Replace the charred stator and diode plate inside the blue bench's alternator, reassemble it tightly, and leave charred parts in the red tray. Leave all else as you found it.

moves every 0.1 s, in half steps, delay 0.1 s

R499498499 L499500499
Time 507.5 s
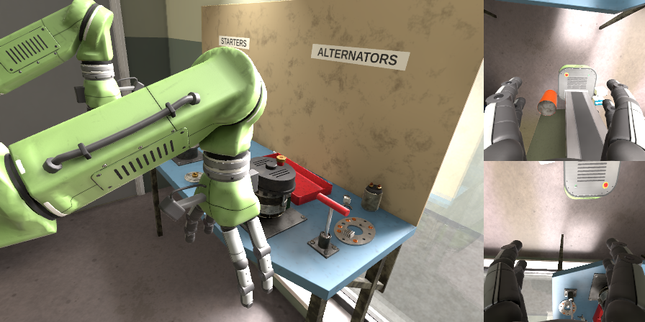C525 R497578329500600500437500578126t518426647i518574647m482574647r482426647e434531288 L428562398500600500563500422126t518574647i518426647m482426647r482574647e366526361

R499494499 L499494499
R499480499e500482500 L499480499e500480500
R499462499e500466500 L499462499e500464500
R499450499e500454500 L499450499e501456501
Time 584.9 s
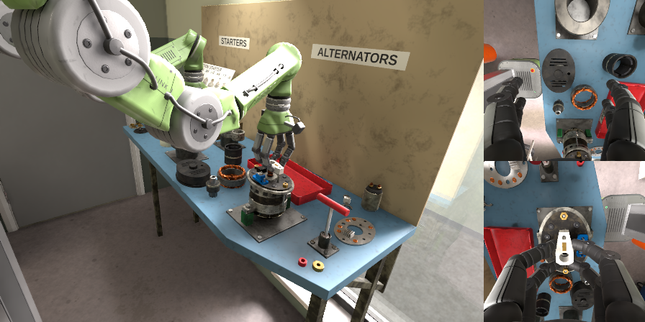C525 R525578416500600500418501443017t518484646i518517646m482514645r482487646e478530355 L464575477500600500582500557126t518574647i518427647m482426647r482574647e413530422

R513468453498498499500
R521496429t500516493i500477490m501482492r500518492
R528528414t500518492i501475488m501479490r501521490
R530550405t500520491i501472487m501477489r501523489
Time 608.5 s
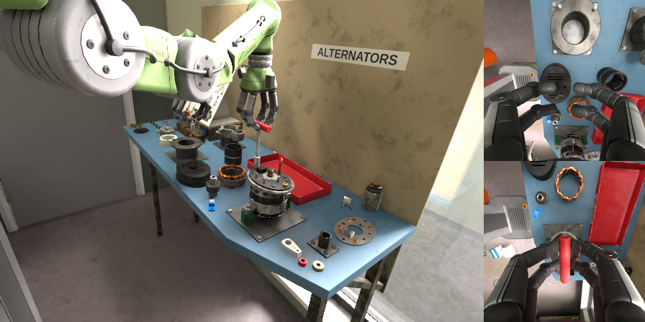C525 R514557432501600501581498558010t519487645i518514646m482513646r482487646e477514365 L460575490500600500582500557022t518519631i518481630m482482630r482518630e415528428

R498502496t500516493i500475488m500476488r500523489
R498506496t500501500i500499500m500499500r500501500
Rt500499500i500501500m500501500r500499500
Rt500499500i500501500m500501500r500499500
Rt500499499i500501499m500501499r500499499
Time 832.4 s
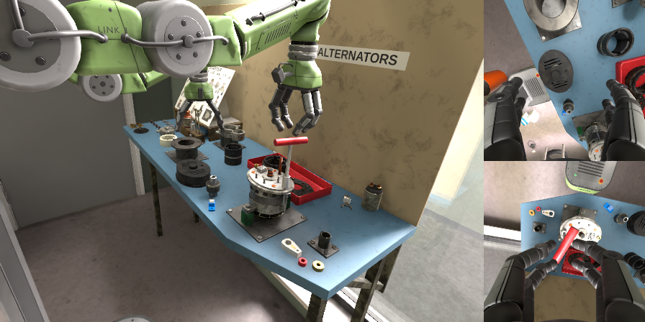C525 R533549404500600500420500559025t518480647i518520647m482520647r482480647e475503356 L468575477500600500597500526126t518573647i518426647m482426647r482574647e410532430

R498500499498378499500e502498501
R497498497498380499500e503502503
R498498499500380500500e503506503
R498498499500380500500e502502501
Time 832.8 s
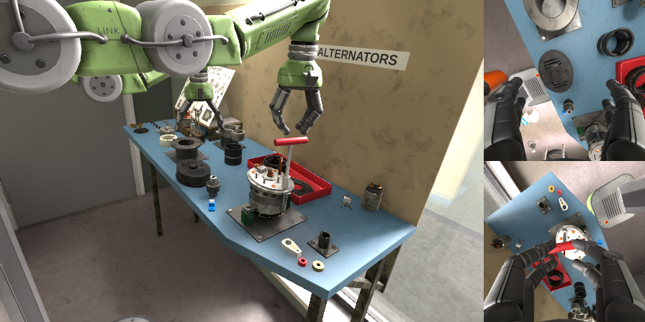C525 R533549404500600500403500477025t518480647i518520647m482520647r482480647e474503356 L468575477500600500597500526126t518573647i518426647m482426647r482574647e410533430

R498500499500380500500e502500501
R497500497500380500500e500500500
R497500497501378498500e502500501
R498498499501382498500e500498500
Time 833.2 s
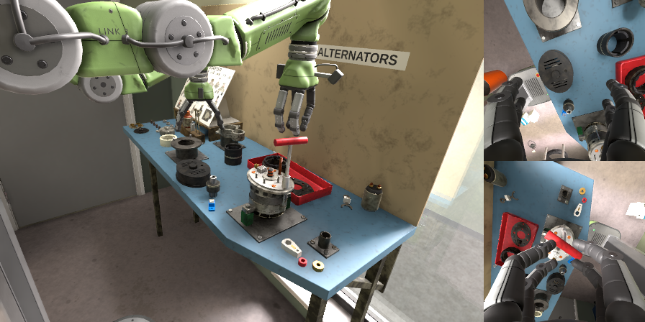C525 R533549404500600500454500411025t518480647i518520647m482520647r482480647e475503356 L468575477500600500597500526126t518573647i518426647m482426647r482574647e410533430

R498498499500400500500e502498501
R498498499500424500500
R498500499500458500500e502506501 Le502498501
R498498499500484500500
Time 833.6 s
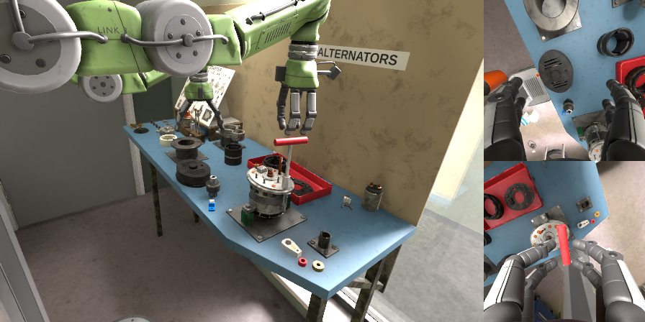C525 R533549404500600500524500403025t518480647i518520647m482520647r482480647e474502356 L468575477500600500597500526126t518573647i518426647m482426647r482574647e410532430

hold
hold
R498516496
R498532496501504498500
